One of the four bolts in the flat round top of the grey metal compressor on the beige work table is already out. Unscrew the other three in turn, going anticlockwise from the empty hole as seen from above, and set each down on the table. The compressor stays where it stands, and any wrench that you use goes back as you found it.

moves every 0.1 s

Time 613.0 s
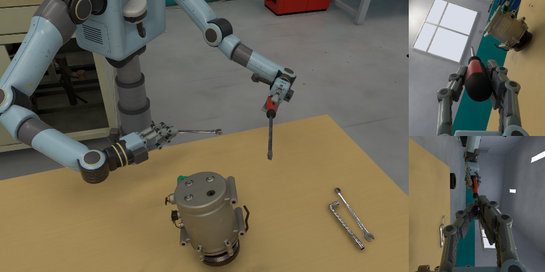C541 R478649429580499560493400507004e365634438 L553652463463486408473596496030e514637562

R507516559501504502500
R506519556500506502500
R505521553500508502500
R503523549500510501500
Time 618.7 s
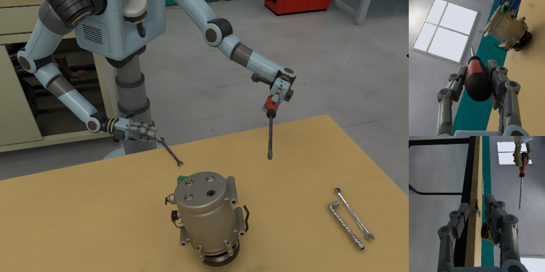C541 R455704485596505474506400500026e346648530 L553652463463486408473596496030e514636562

R500486500e500487499 L500484500e501482500
R500479501e499481500 L500477501e500476500
R499477501e499478500 L499475501e501472500
R499481501e500480499 L499481501e503470499
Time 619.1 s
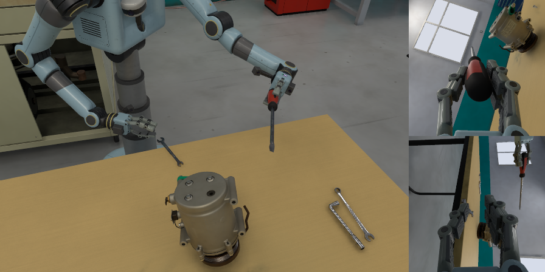C541 R455698486596505474505400500026e346641530 L553646463463486408473596496030e514628562

R500489500e500488499 L499489500e504478498
R500496500 L500497500
hold
hold
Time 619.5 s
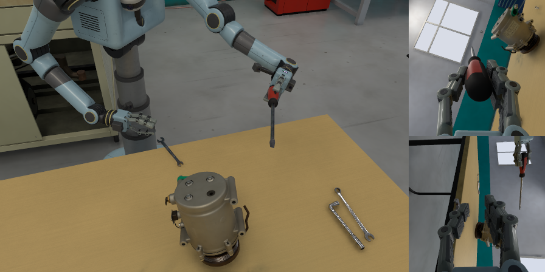C541 R455694486596505474506400500026e346638530 L553642463463486408473596496030e515622561

hold
hold
R509489499501496496497
R520475498501491492500
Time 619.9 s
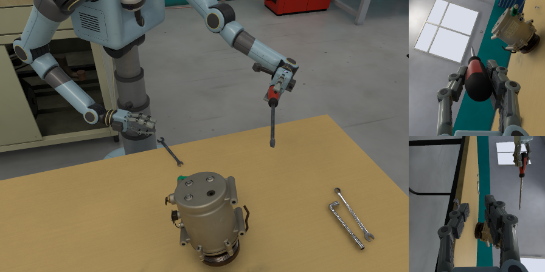C541 R455694486596505474505400500026e346639529 L553642463463486408473596496030e515622561

R534458498502485488500
R541447501503480487500
R543439506503475487500
R540437510502472490500
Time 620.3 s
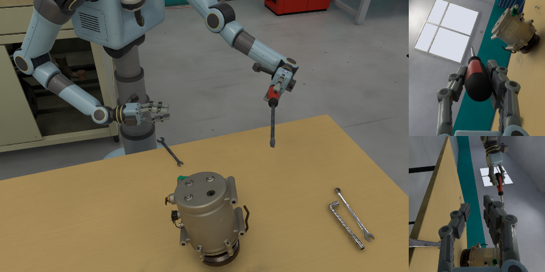C541 R468676486599490496490401496023e349645518 L553642463463486408473596496030e515622561

R536439514501470494500
R533444516500469500500
R533460511498470508500
R535478501495473515500
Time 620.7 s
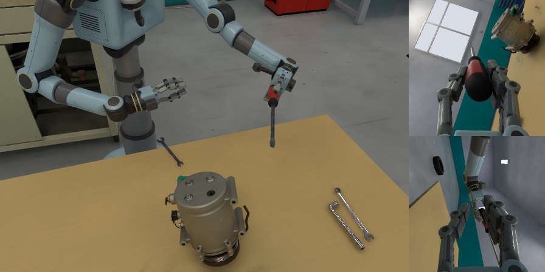C541 R484652492591488540491401490023e358653499 L553642463463486408473596496030e515622561

R540500483493480524500
R543515464492488530500
R542519448492497533500
R538515439493505532500
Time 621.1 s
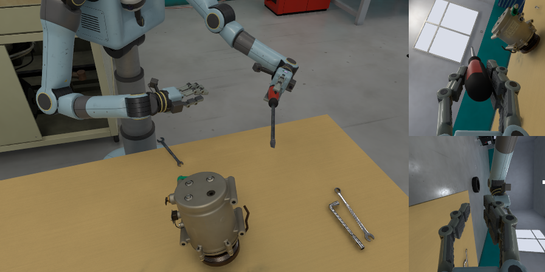C541 R500655480579524557528404501023e382658476 L553642463463486408473596496030e515622561

R533508434494512530500
R529502432495516528500
R523494430496520526500
R519488429497524524500
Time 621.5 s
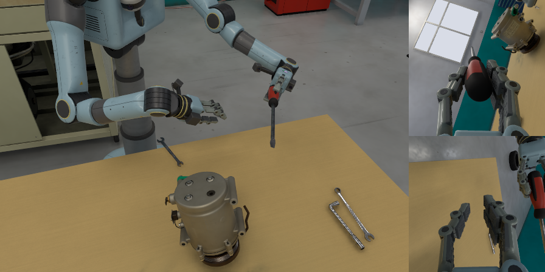C541 R512656452572557540563422498023e403653460 L553642463463486408473596496030e515622561

R513481429497527522500
R509476430498529519500
R503471432499531517500
R499468433501533515500
